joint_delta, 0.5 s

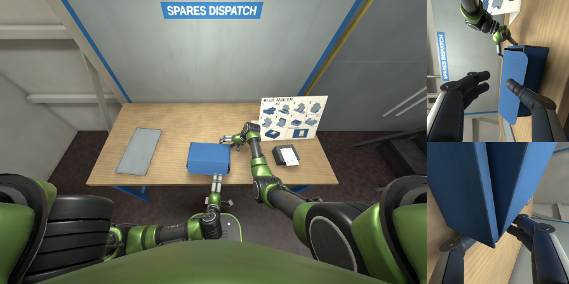R joints -1 20 69 18 -86 -84, 599 -62 851, 9 84 -53, 6 53 85, 26, tips 0 -22 145, 12 21 146, -12 21 147. L joints -81 -26 122 -39 -84 72, 325 -21 963, 98 -14 -15, -15 3 -99, 27, tips 0 22 145, 12 -21 146, -12 -22 147. Torso joints 677. Base. Head 0 58. Camera 102 0 1668, 53 0 -85, 0 -100 0

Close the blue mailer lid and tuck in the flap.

Rt500500500i500500500m500500500 L737587552758364220529t500515500i500486501m500486500 B500500500
